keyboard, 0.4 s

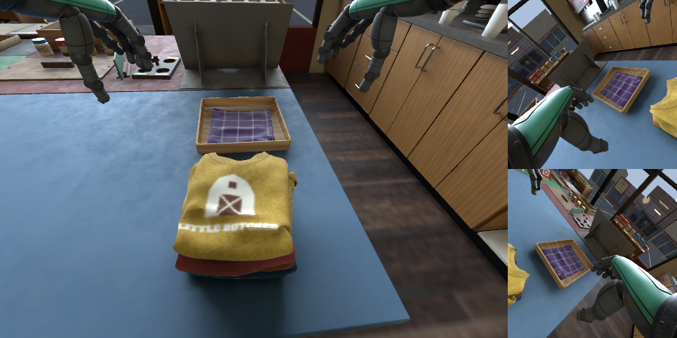R 161 136 385, -10 98 15, -54 -18 82, 82, tips 15 -2 124, 21 95 126, 4 95 125, -13 96 122, -27 96 107. L -201 142 343, 7 99 16, -36 17 -92, 83, tips 15 2 124, 21 -96 126, 4 -96 126, -13 -96 122, -27 -93 108. Base. Head -6 30. Camera 377, 2 71 70, 100 -3 0

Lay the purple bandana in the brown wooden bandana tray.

R> d41 r18 s33 z14 thumb 1 -6 0 index -1 6 0 middle 0 6 0 ring 0 6 0 little -1 4 -1 L> a35 r18 s37 z13 thumb 0 7 0 index 0 -6 0 middle 0 -7 0 ring 0 -6 0 little 0 -5 -2
